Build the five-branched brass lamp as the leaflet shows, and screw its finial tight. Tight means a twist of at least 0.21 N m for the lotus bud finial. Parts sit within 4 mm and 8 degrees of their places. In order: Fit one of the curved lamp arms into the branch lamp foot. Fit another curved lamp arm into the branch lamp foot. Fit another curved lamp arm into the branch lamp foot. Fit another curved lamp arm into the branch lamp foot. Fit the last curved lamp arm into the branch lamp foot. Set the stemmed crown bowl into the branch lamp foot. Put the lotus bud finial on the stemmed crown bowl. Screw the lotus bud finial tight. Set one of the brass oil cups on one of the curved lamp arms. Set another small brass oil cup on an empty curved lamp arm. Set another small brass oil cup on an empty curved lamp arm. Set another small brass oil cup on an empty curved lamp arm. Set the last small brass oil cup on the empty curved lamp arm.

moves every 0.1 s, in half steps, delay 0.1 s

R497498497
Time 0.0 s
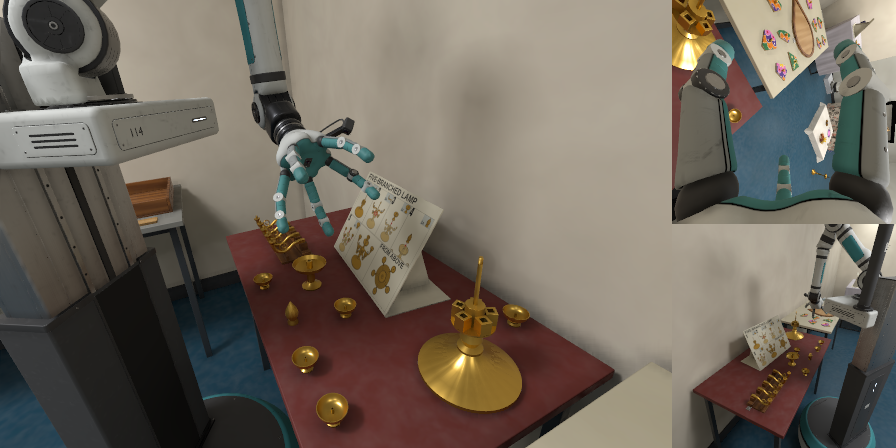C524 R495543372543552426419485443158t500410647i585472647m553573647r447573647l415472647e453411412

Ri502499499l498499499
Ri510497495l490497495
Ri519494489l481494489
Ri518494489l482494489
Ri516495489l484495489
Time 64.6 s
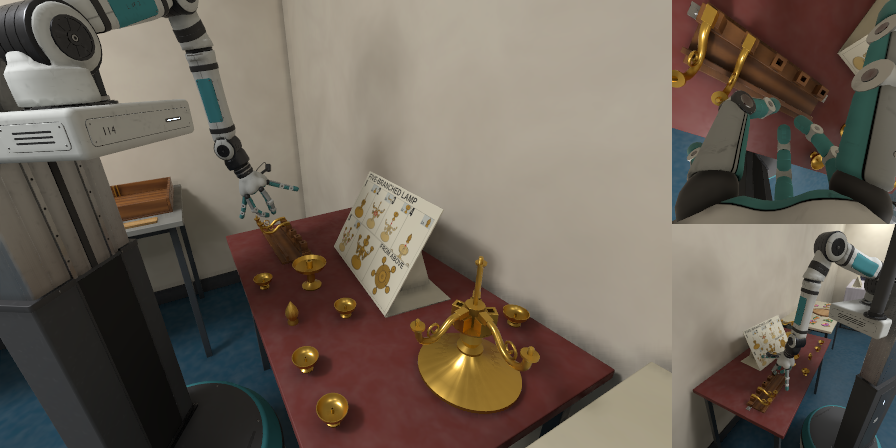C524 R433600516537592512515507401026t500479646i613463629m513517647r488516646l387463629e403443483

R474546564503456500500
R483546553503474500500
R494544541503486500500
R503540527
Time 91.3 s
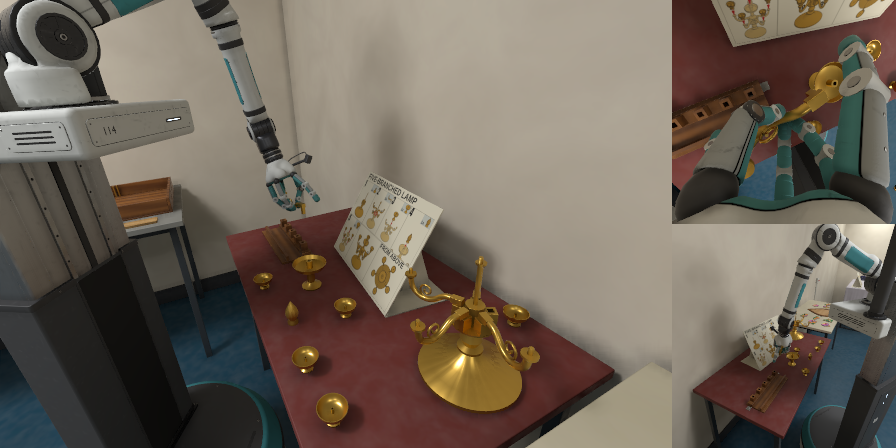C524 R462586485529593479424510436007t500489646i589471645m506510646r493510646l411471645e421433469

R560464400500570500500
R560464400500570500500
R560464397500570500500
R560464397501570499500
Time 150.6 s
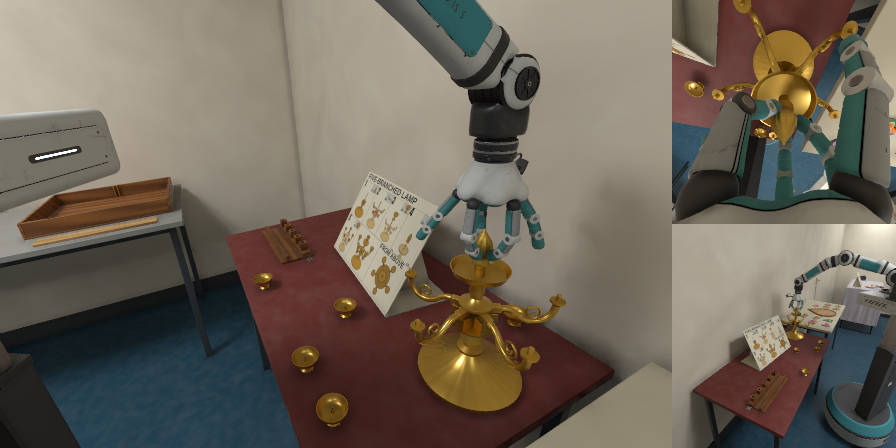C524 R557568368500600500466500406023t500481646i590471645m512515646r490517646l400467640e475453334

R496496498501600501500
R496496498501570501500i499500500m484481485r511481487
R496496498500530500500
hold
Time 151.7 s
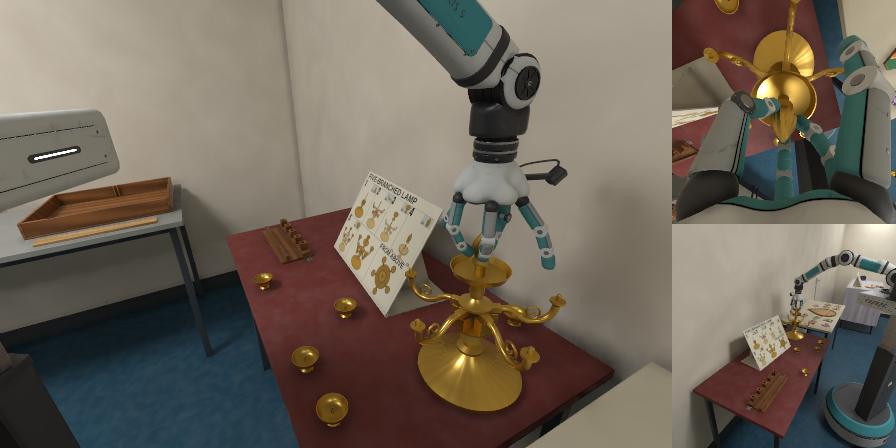C524 R557568368500600500418500443027t500478646i589471645m513517647r488518646l400467640e475453334

Rt500499499m501501499r499501499
Rt500498499m501503499r498502499
Rt500498500r498502500
Rm501501500r499501500
R497496497500498500500i511496494m501502501r499501501l494498495
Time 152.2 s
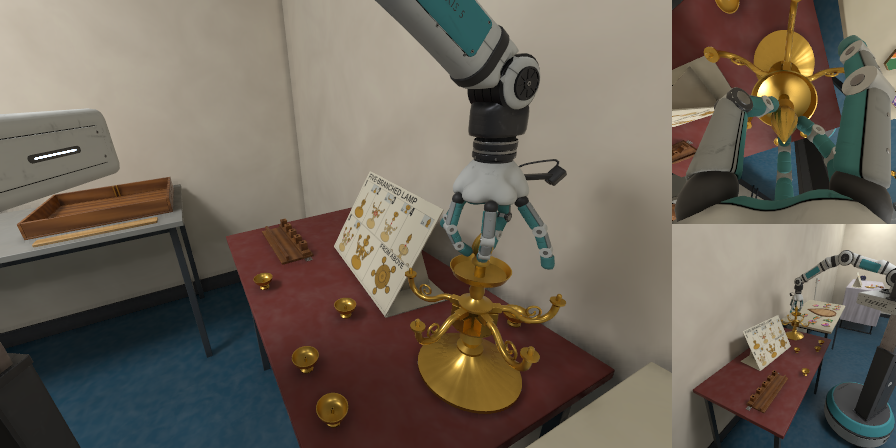C524 R556568368500600500418500442032t500476646i589471645m514519646r487520645l400467640e475453334

R497496497500470500500t500499501i516495491r499501501l490497492
R497496497500428500500l490497491
R499498499500404500500i512496491m501501500l492498493
R497498500500400500500t500499500i509497492r499501500
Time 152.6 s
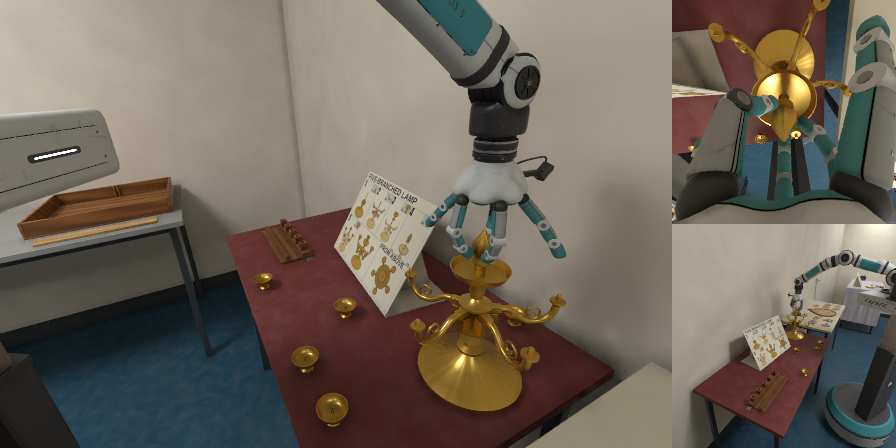C524 R556568368500600500444500417034t500475647i604467637m515521647r486520646l392465633e475453334

R496498498501400499500i507497494l497499497
R497496497501398499500i505498496
R497496497500398500500
R499498499500400500500
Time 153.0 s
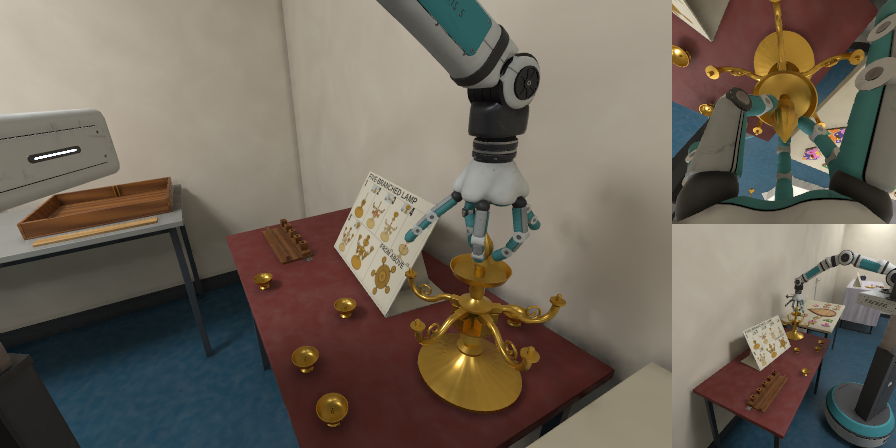C524 R556568368500600500517500401036t500474646i613463629m515521646r485521646l388464629e475453334

R499498499500400500500l499500500
R497498497500400500500
R496498498500400500500
R496496498500398500500
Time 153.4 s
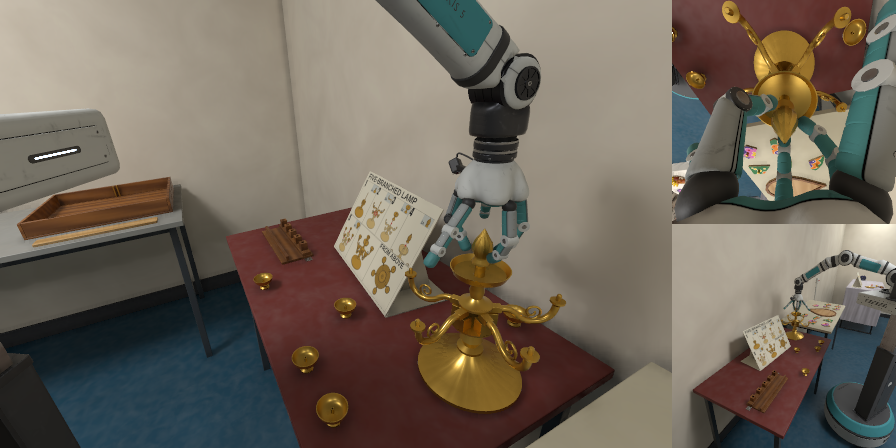C524 R557568368500600500581500441036t500474646i613463629m515521646r485521646l386463628e475453334

R497496497500398500500
R499498499500400500500
R499498499500400500500
R496498498501398499500
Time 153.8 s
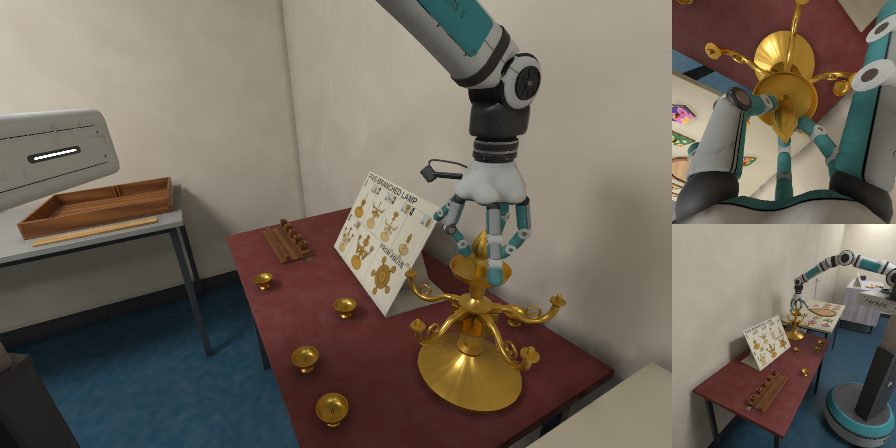C524 R557568368500600500599500514036t500474646i613463629m515521646r485521646l387464629e475453334

R496496498501398499500
R497496497499400499500
R499498499499400499500
R497498500500400500500
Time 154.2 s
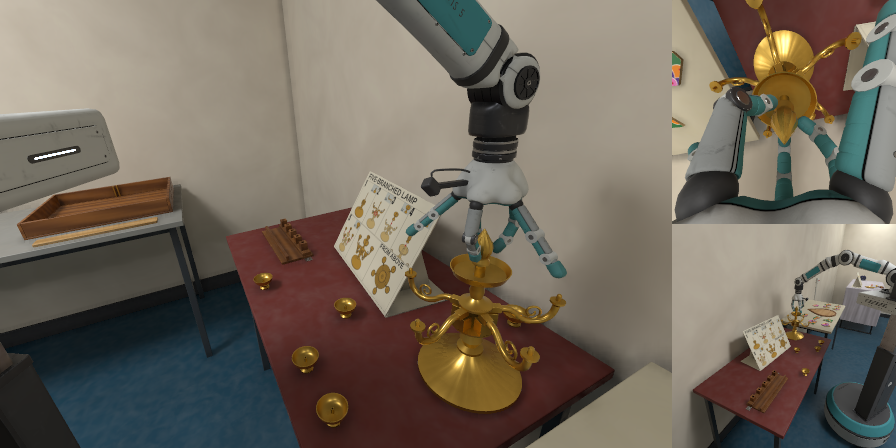C524 R557568368501600500561500579036t500474646i613463629m515521646r485521646l387464629e475453334

R496498498500400500500
R497496497500398500500
R497496497500398500500
R497498497500400500500
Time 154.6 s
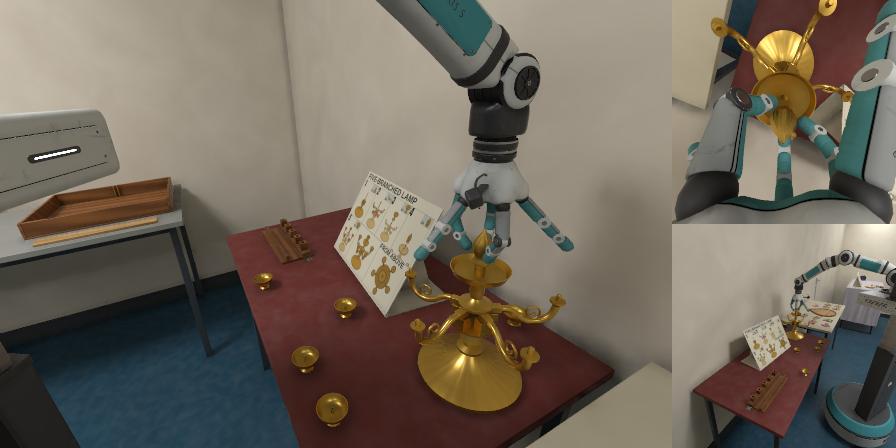C524 R557568368500600500489500599036t500474646i613463629m515521646r485521646l387464629e475453334

R497498497499400499500
R499498499499418499500
R497496500500458500500
hold
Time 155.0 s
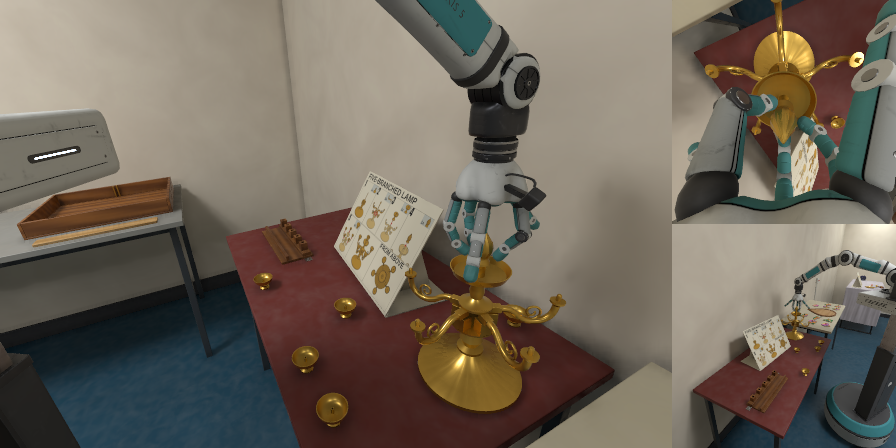C524 R557568368500600500431500572036t500474646i613463629m515521646r485521646l387464629e475453334

hold
hold
Rt500503500m498498500r501498500
Rt500505500m497496500r502497500
Rr502497500
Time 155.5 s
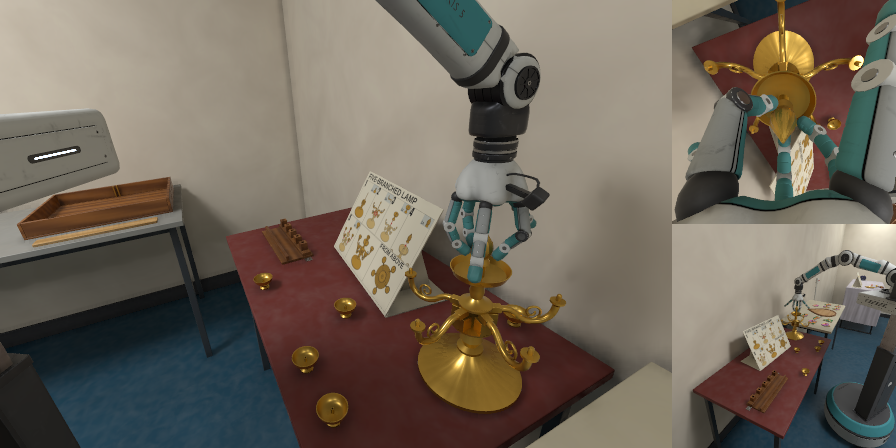C524 R557568368500600500430500572034t500475646i613463629m515520647r485521646l387464629e475453334

Rt500505500m497496500r502496500
Rt500499500m497496500r502496500
Rt500499500m499498500r502496500
Rt500510495i499501501m495493496r504494497l501500501
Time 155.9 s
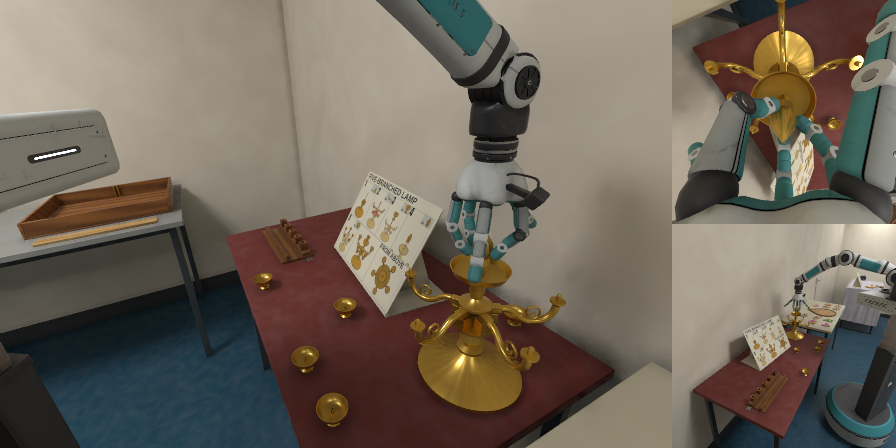C524 R557568368500600500430500572028t500477647i613463629m512517647r487518647l387464629e475453334

Rt500521489i496502504m490487491r509488492l504501503
Rt500529482i493502506m486481485r514482486l507502506
Rr513482486
R496496498500520500500t500526483i494502505l506502505
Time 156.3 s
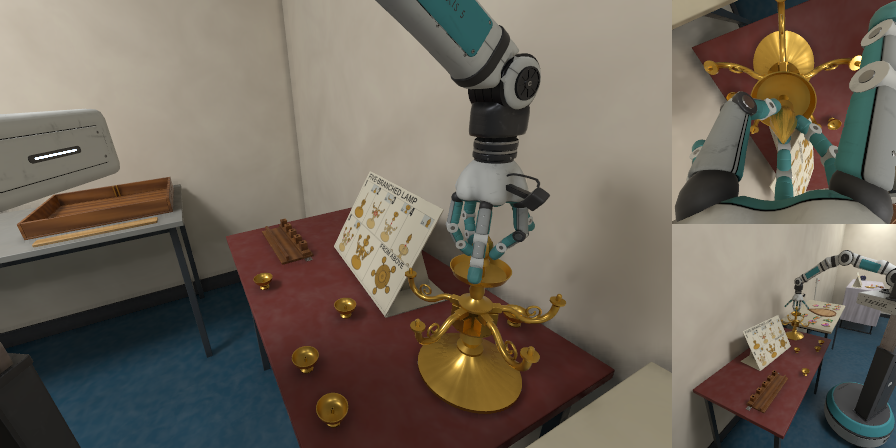C524 R557568368500600500430500572023t500480646i608465633m511516646r489516646l392465633e475453334

R496496498500560500500i494502505l506502505
R496496498501590499500i494502505l506502505
R496496498501600499500i495502504l506502504
R497496497500600500500
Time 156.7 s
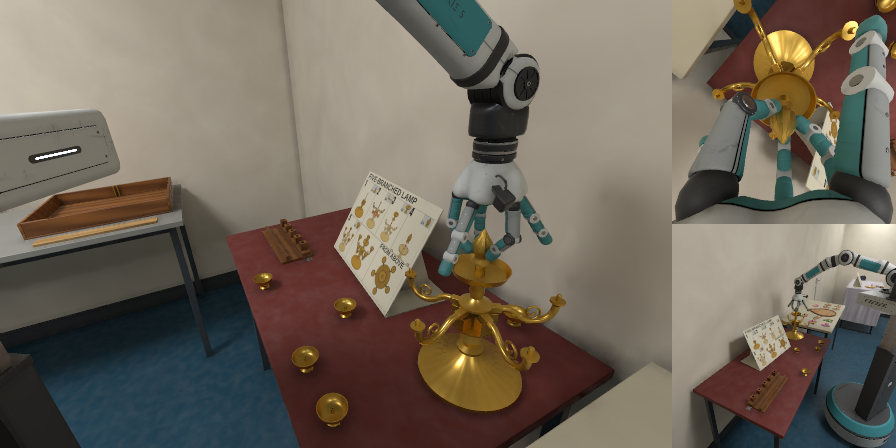C524 R557568368501600500472500596023t500480646i602467639m511516646r488516646l398467639e475453334

R497496497500600500500
R497496497500602500500l503501502
R497496497501602501500l505501503
R497496497501600501500
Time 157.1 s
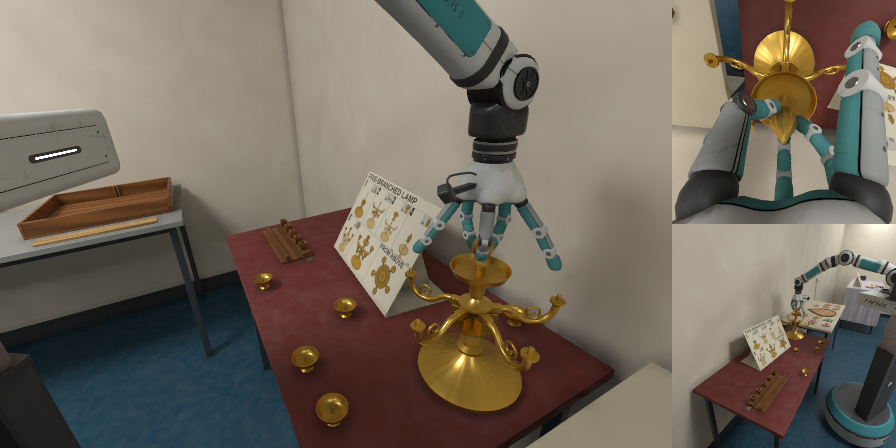C524 R557568368500600500547500588023t500481646i600468640m511516646r488517646l403469642e475453334

R497496497500600500500t500525484l502501501
R496496498500602500500
R496496498500602500500m487480486l501500500
R497496497500602500500
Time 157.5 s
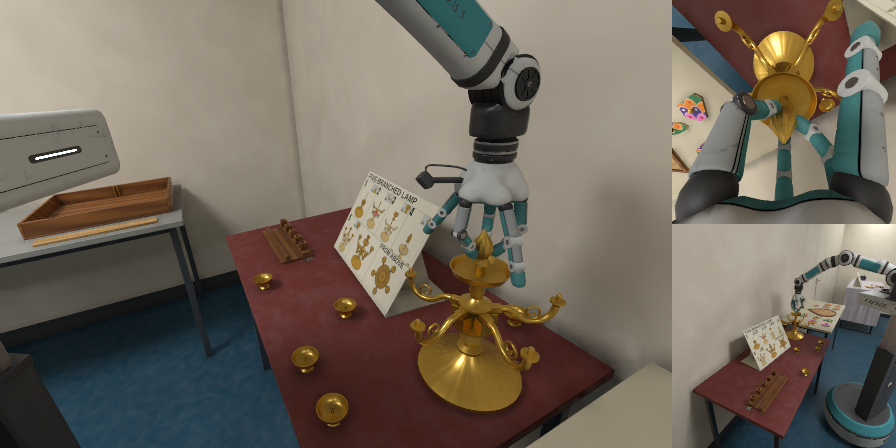C524 R557568368500600500595500531024t500481646i599468640m511516646r488517646l406470643e475453334

R497496497500600500500r512481486l502501501
R496496498500600500500l503501501
R494496497500602500500
R494496497500602500500
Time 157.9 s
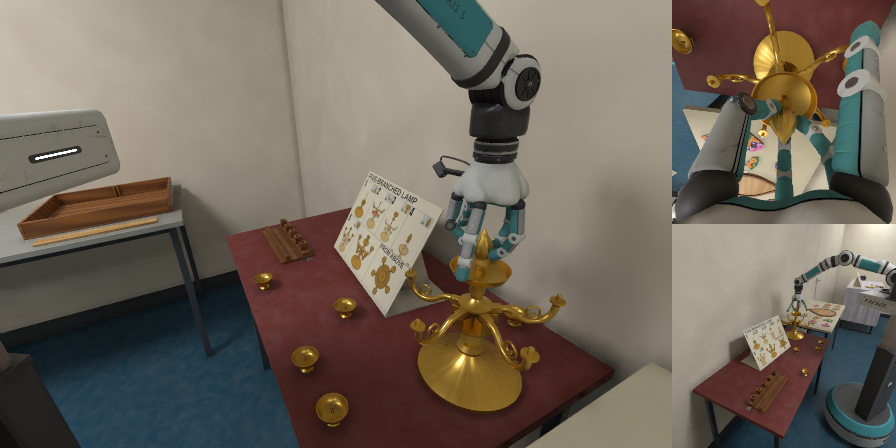C524 R557568368500600500590500456023t500481646i599468640m512516646r489517646l409470644e475454334

R494496497500600500500
R494496497500600500500
R496496498500602500500
R496496498500602500500
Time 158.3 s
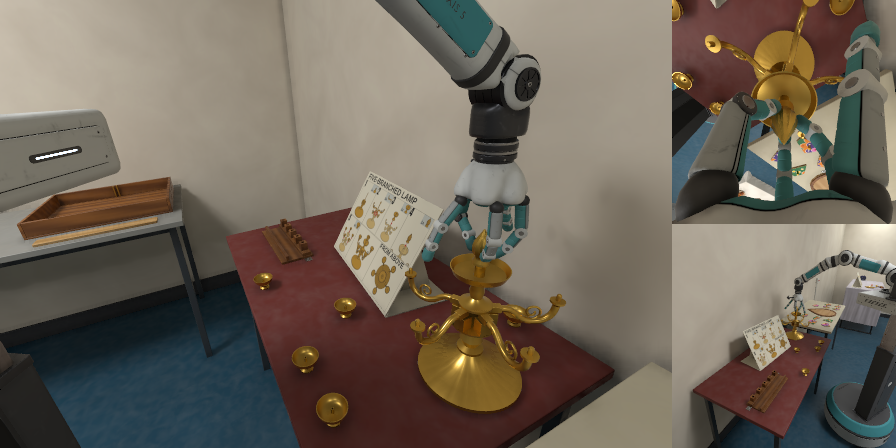C524 R557568368500600500534500406023t500481646i599468640m512516646r489517646l410471645e475453334

R494496497500600500500m485481486l501500500
R494496497500600500500
R496496498500602500500
R496496498500602500500
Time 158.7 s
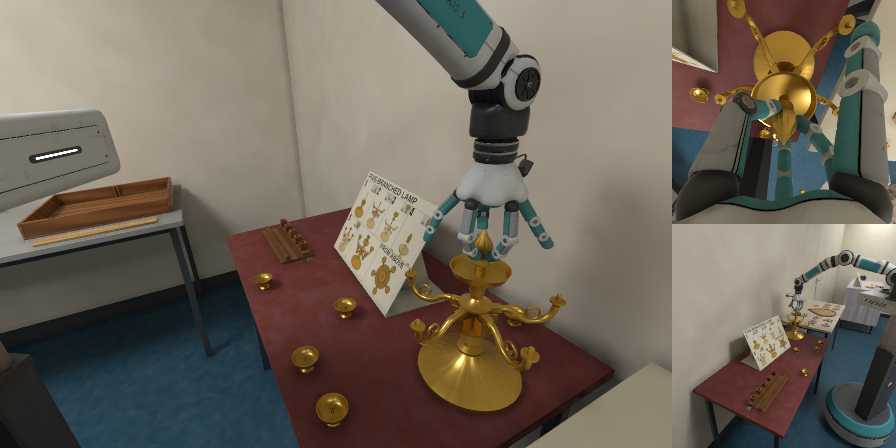C524 R557568368500600500459500409023t500481646i599468640m512516646r489516646l411471645e475453334

R496496498500592500500
R496496498500554500500
hold
R496496498500502500500
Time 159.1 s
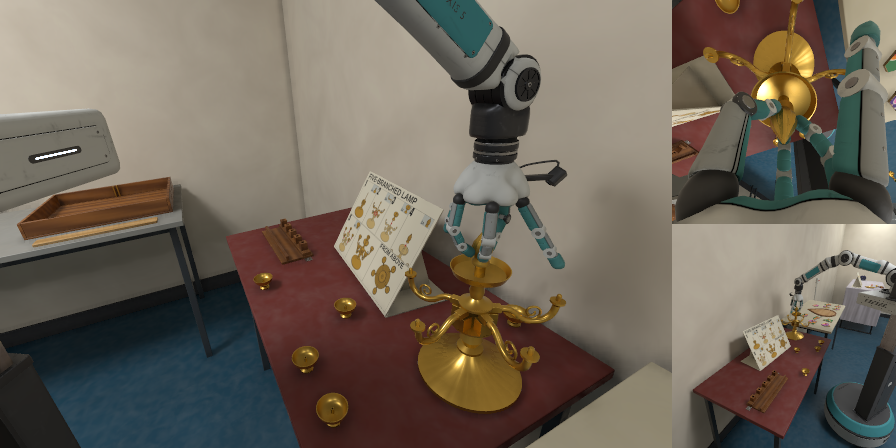C524 R557568368500600500418500442023t500481646i599468640m511516646r488516646l411471645e475453334

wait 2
Rt500518489m490486490r509486491
Rt500505498m497496498r503496498
Rt500499500m500501500r500501500
R496496498
Rm500501500r500501500
Rt500500499r499500499
Rt500497499i502499499m502503499r498503499l497499499
Rm502504499r498502500
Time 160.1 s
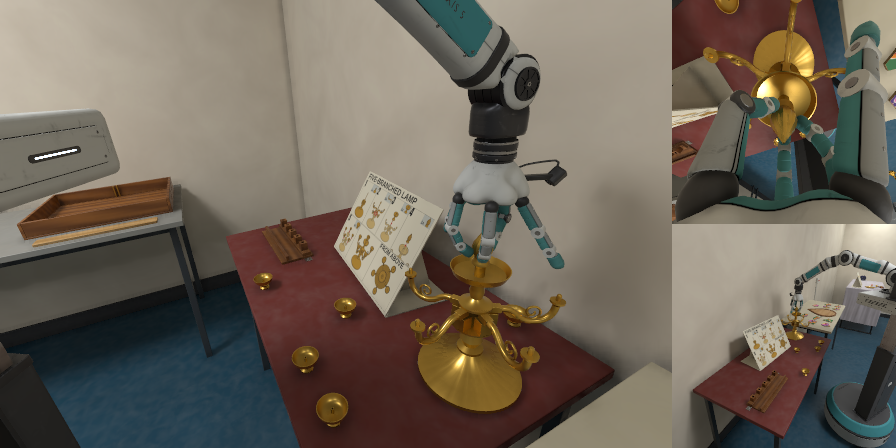C524 R557568368500600500418500442029t500477646i600468640m513518647r487518646l411471645e475453334

Rm502503500
Ri506498496l490497495
R497498497500490500500t500499501i508497494l487496492
R497498497500452500500i506498496r499501501l487496492
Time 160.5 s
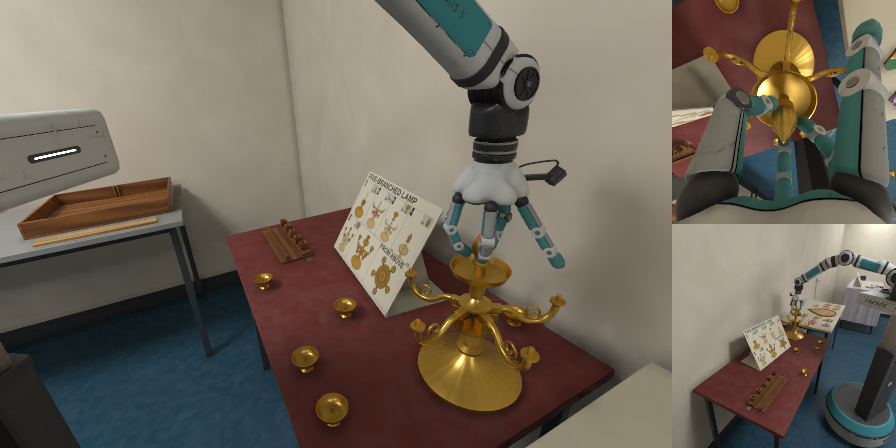C524 R557568368500600500419500442034t500475646i602467639m515521646r486520646l404468642e475453334

R497496500500414500500i506498495l489497491
R497496500501396499500i505498495l491497493
R497498497501394499500i504499496l496499496
R497498497500396500500i504499496l494498494
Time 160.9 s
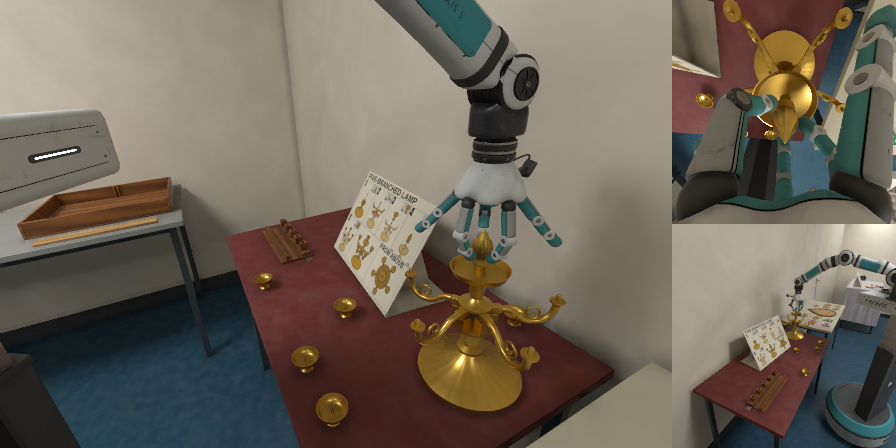C524 R556568368500600500470500405036t500474647i608465634m515521646r485521647l392465633e475453334

R497498497500396500500i502499498l496499496
R499496499500394500500l498499498
R499496499500394500500l498499498
R496498498500394500500
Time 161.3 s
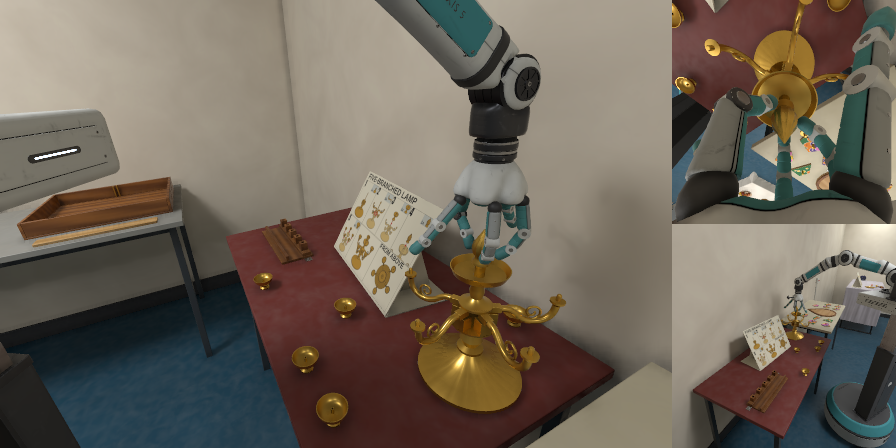C524 R557568368500600500548500412036t500474647i607465635m515521646r485521647l392465633e475453334

R496498498500396500500l496499496
R497496497500396500500
R499496499500394500500
R499498499501394499500l498499498
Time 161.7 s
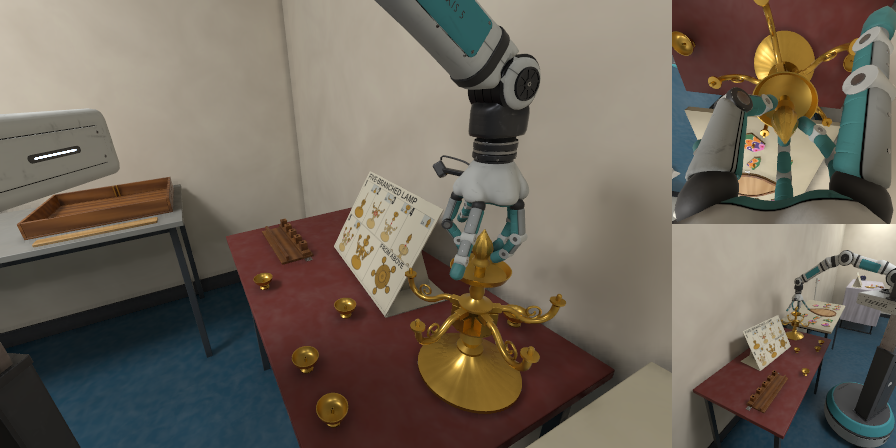C524 R556568368500600500596500473036t500474647i607465635m515521646r485521647l391465633e475453334

R496498498501396499500
R497496497500396500500
R497496497499394499500l496499496
R497498497499394499500
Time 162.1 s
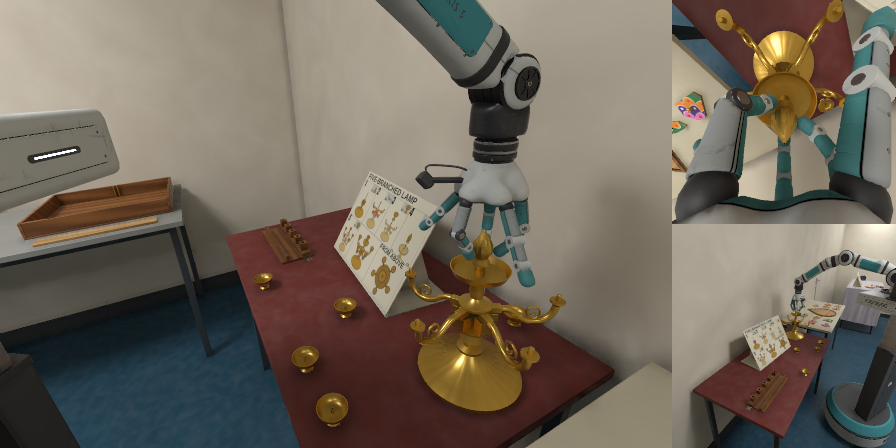C524 R557568368500600500586500550036t500474647i607465635m515521646r485521647l392464633e475453334

R497498500500396500500
R497498500500396500500
R497498497500394500500l494498494
R497496497500394500500
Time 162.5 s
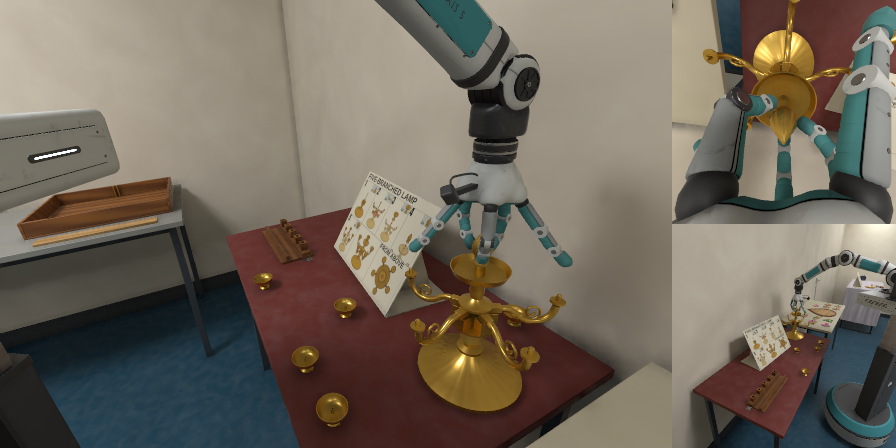C524 R557568368500600500524500597036t500474647i607465635m515521646r485521647l392465633e475453334

R496496498500396500500l496499496
R497498500499396499500l496499496
R499498499499400499500
R497498497500434500500l496499496
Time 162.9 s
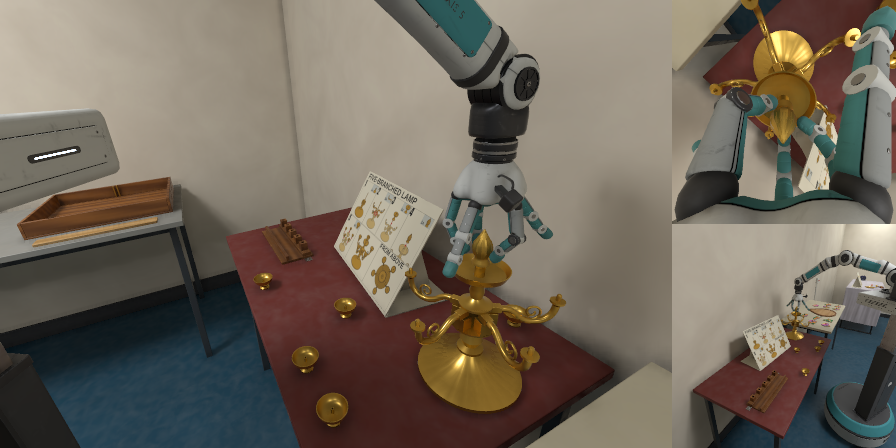C524 R557568368500600500447500585036t500474647i607465635m515521646r485521647l390465632e475453334

hold
hold
hold
Rt500503500i506499494m499498500r502497500l497499497
Rt500505500m498496500r503496500
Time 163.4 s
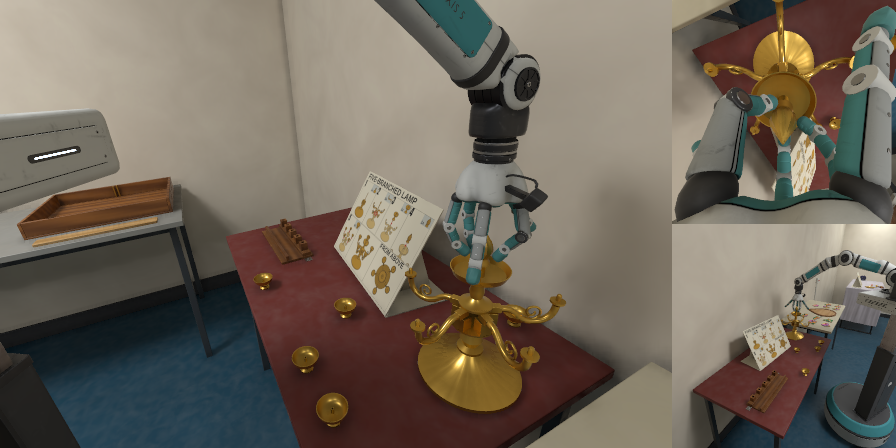C524 R557568368500600500432500573036t500474647i607465635m515521646r485521647l390465632e475453334

Rt500505500m497496500r503495500
Rt500505500m497496500r503495500
Rt500500499m497496500r500499499
Rt500505498m498497499r503496498
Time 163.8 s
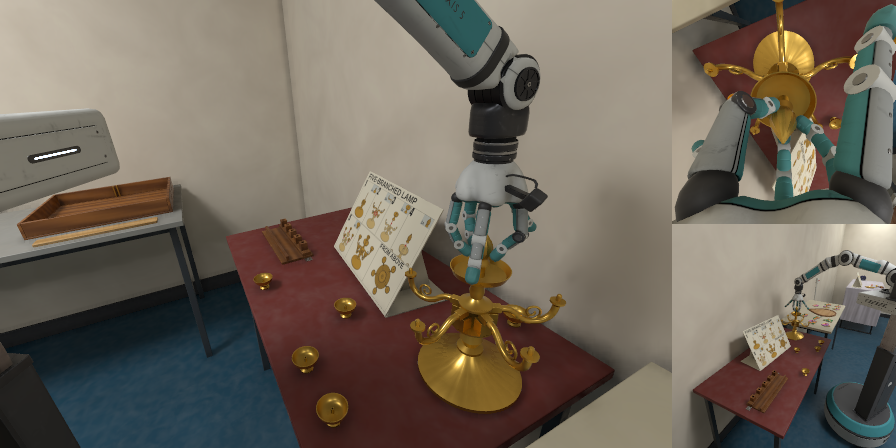C524 R557568368500600500432500573028t500478648i608465633m513517647r487518648l390465632e475453334

Rt500515491i502499498m493490493r509488492l499500499
Rt500525486i499500501m488484488r514481488l503501502
R499496499501520499500t500520489i496501503m490487491r511484490l506502505
R497494500501560499500i495501504l506501504
R497494500500592500500i495502504l503501502
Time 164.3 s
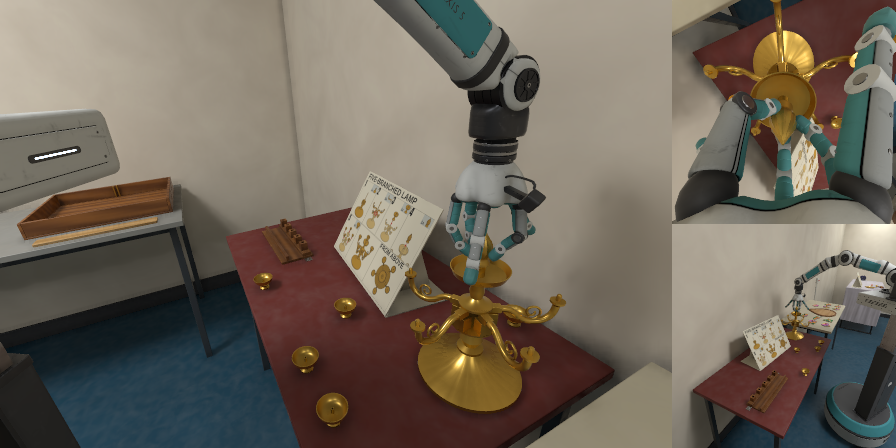C524 R556569368500600500437500577024t500480646i606466635m512516646r489517647l395466637e475453334

R499496499500604500500t500521488i495502504m489486490r511482489l501500501
R497496497500606500500t500524485i497501502m487484488r512480487l499500499
R497494497500606500500t500526483m485482486r513478485
R497496497500604500500i499500500
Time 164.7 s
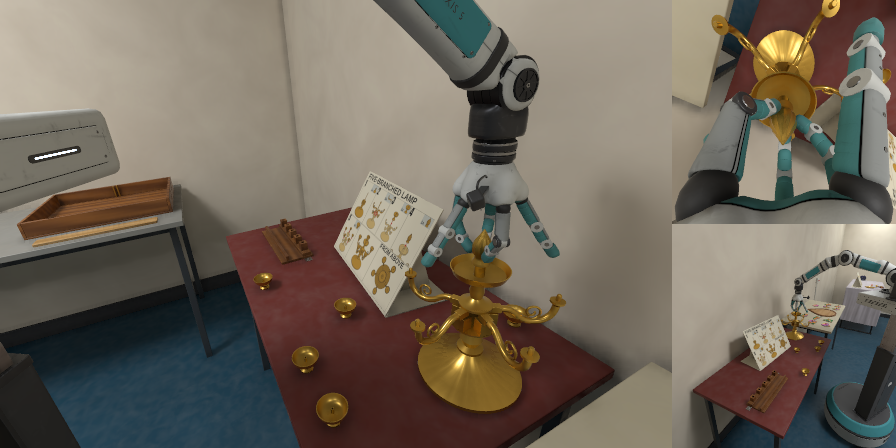C524 R556569368500600500506500600024t500480646i601468640m512516646r489517647l402468641e475453334

R497496497500604500500l497499498
R497494497501606499500
R497494497501606499500
R497494497501604501500
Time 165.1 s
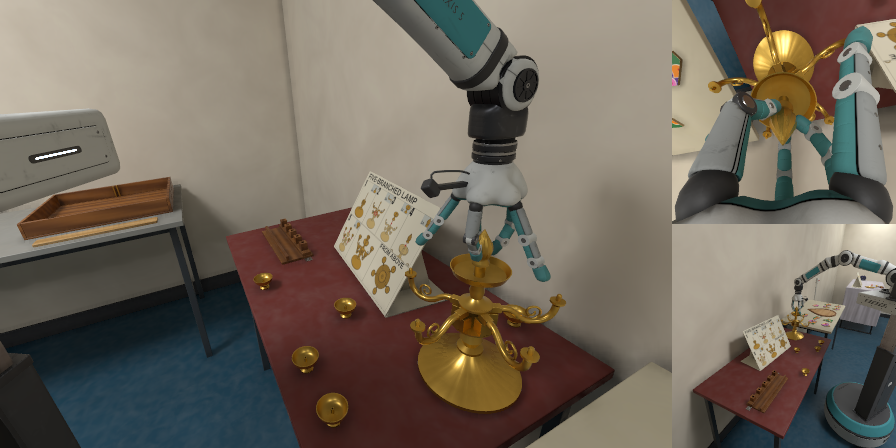C524 R557569368501600500576500565024t500481646i595469643m512516646r489517647l403469642e475453334

R497494497501604501500
R496494496500606500500
R496494496500606500500
R496496496500606500500
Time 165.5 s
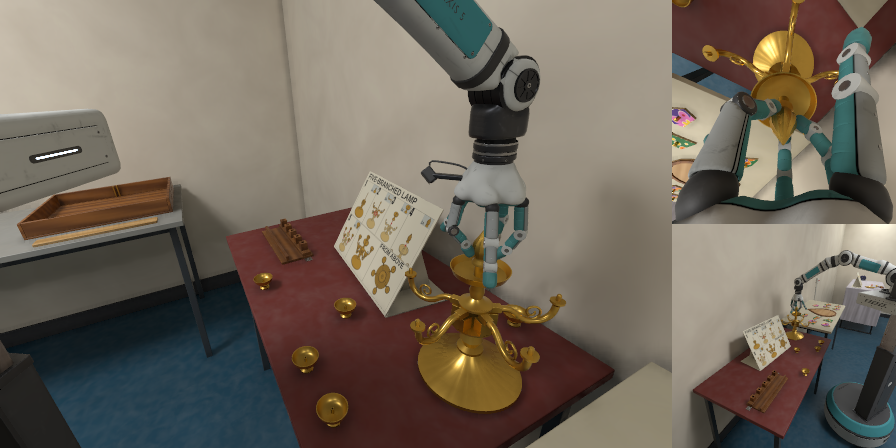C524 R557569368500600500600500491024t500481646i595469643m512516646r489517647l402468641e475453334

R496496496500606500500
R494496497500604500500
R494498497500604500500r512477485
R494498497500606500500
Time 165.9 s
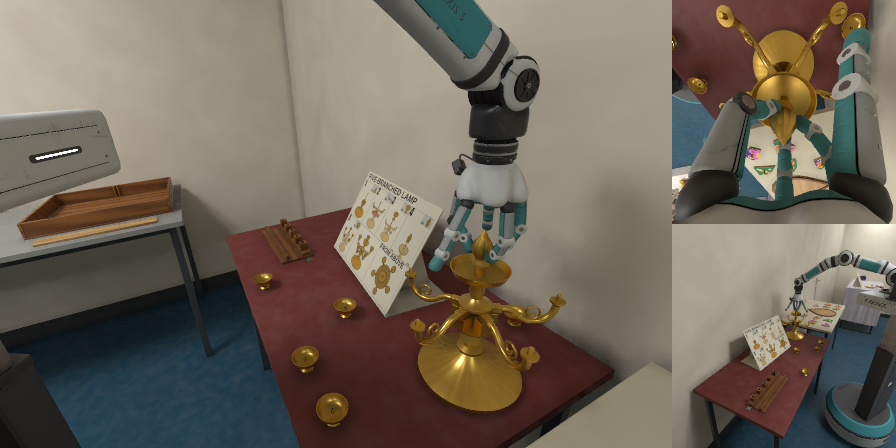C524 R557569368500600500563500423024t500480646i595469643m512516646r489517647l402468641e475454334

R494498497501606501500
R494498497501604501500
R494498497500604500500t500525484m484483486
R496498498500606500500t500524485i504499497m483485487r509478486l499499499
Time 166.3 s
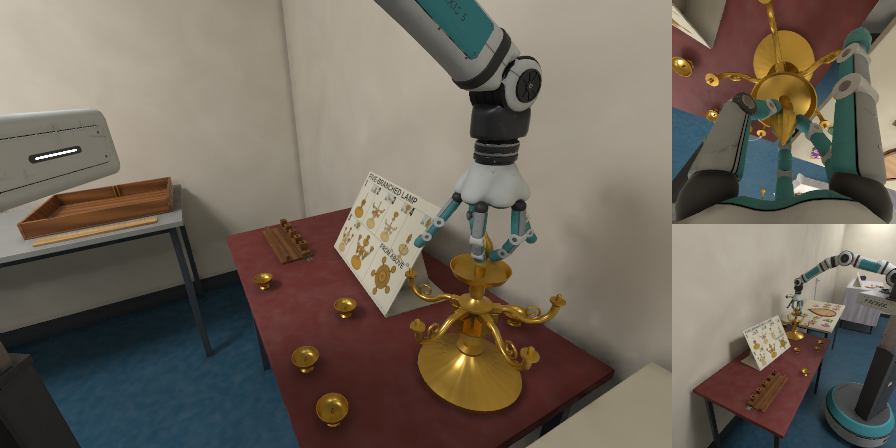C524 R557569368500600500489500401024t500480646i595469643m513515646r490517646l402468641e475454334

R496498498500606500500t500522487m483487488r506479488
R496498498500594500500t500523486m482487487r507478487
R497498497500554500500t501525484m479486486r507476486
Rt501525484m478487486
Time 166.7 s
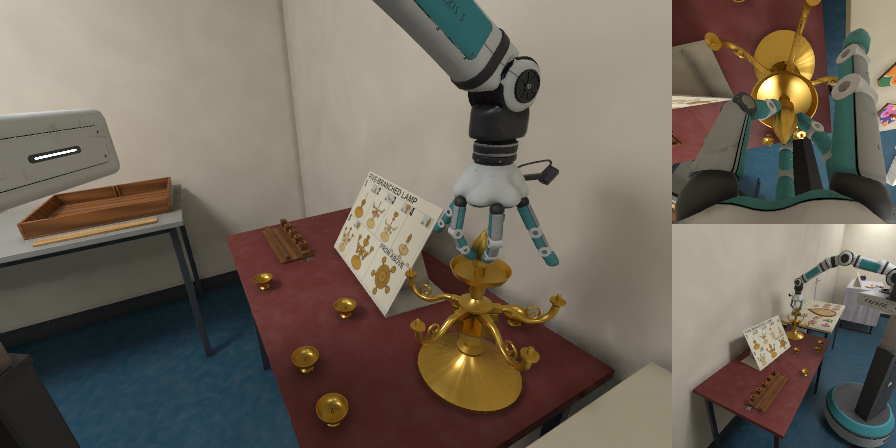C524 R557569368500600500423500436023t500481646i594469644m516513646r492517646l403468642e475454334

Rt501525484m477488486
Rt501525484r505476486
Rt501517490i504499498m486490491r506485491l498500499
Rt500504498i501500499m496498498r501496498l499500500
